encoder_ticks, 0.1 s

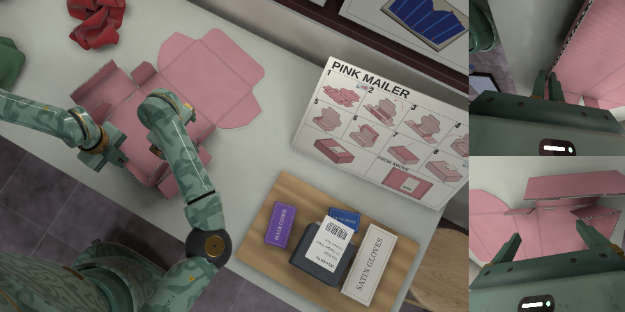R joints 85 10 -74 70 112 -119 12, 565 -45 107, 4 0 -100, -100 8 -4, 110. L joints 85 32 -89 107 107 -87 4, 445 58 62, 0 -26 -97, 99 -10 3, 9. Torso joints 315. Base. Camera 381 -339 1135, 20 14 -97, 52 -86 -1
3020,2163,1201,2842,3323,694,2180,110,3015,2413,1034,3266,3262,1063,2093,9,315,0,0,2048

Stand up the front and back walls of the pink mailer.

3037,2070,1235,2596,3302,702,2018,110,3009,2410,1029,3253,3271,1062,2092,0,315,0,0,2048
